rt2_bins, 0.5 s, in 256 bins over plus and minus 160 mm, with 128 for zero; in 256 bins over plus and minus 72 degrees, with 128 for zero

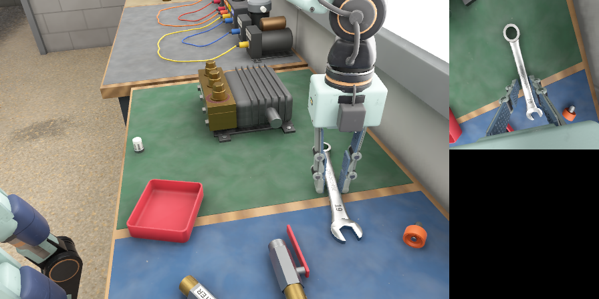R 576 -367 872, 0 0 -100, 83 -55 0, 28. Base. Camera 200 -681 1275, 39 71 -58, 86 -51 -6

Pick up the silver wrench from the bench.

0 128 128 129 128 129 128 255 128 128 128
